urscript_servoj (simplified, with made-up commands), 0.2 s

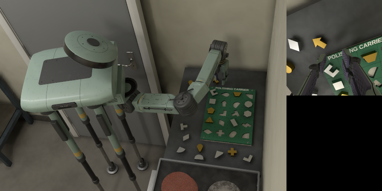R joints 35 107 -82 94 -72 96 8, 731 129 77, 1 0 -100, 80 -60 1, 37. Torso joints 602. Base. Camera 557 -1157 1578, -14 63 -76, 98 -2 -19
servoj([0.6062, 1.8762, -1.4354, 1.6357, -1.2650, 1.6789, 0.1346])
rq_move(177)
set_torso([0.602])
set_base([0.000, 0.000, 0.0000])

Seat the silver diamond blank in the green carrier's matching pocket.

servoj([0.5709, 1.8823, -1.4266, 1.7073, -1.2379, 1.6627, 0.2259])
